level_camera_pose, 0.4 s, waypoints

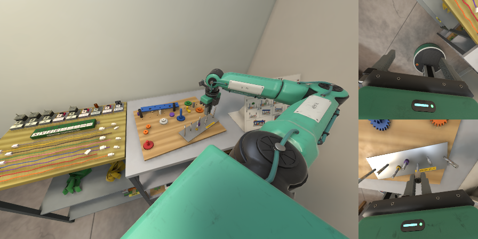R 167 459 535, 0 100 0, 78 0 63, 14. L -553 317 39, 0 100 0, 70 0 72, 110. Base. Head -46 44. Camera 584, 0 70 72, 100 0 0
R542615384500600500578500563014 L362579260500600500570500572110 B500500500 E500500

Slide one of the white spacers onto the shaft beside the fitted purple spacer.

R542623384500600500578500563000
